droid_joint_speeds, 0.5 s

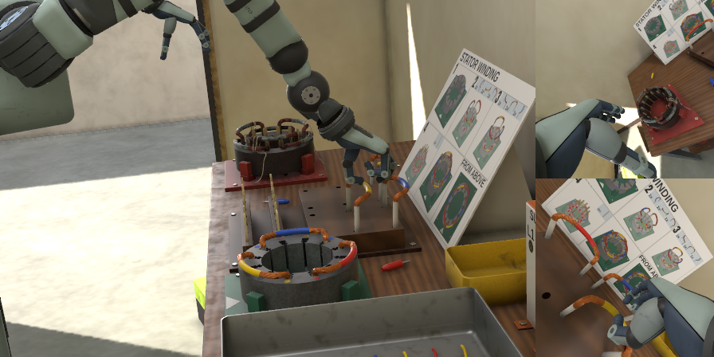R joints 121 15 4 97 13 13 3, 574 -298 106, -1 1 -100, 95 -31 -2, 11, tips 14 22 90, 15 56 92, 5 37 62, -9 34 55. L joints 169 -12 -20 139 -23 4 -7, 425 234 297, 1 0 -100, -100 0 -1, 81, tips 13 10 103, 18 -89 104, 3 -89 105, -11 -90 102. Torso joints 782. Base. Camera -48 -1507 574, 32 89 -31, 92 -37 -10

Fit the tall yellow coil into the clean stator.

[-0.07, 0.00, 0.00, -0.04, -0.01, 0.03, 0.00, 0.86, 0.000, 0.000, 0.000, 0.000, 0.000, 0.000, 0.000, 0.000, 0.000, 0.000, 0.000, 0.000, 0.00, 0.00, 0.00, 0.00, 0.00, 0.00, 0.00, 0.00, 0.000, 0.000, 0.000, 0.000, 0.000, 0.000, 0.000, 0.000, 0.000, 0.000, 0.000, 0.000, 0.000, 0.000, 0.000, 0.000]
